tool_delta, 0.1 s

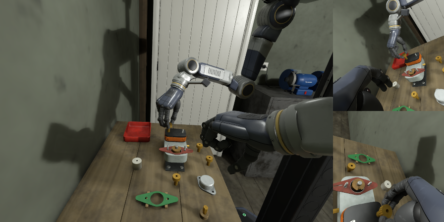R 29 295 566, 0 100 0, -65 0 -76, 17, tips 15 31 124, 24 63 125, 6 63 125, -10 41 57, -21 40 52. L 126 208 277, -17 95 27, 50 31 -81, 55, tips 15 -12 124, 24 -82 125, 6 -82 126, -10 -40 66, -21 -39 60. Base. Camera 430, 2 39 92, 100 -6 0

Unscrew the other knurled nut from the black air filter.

R499500500500500447485t501520493i498492497m500490496r499501499l500501499 L500500500500500500501i500500500m500500500r500499500l500500500 B500500500
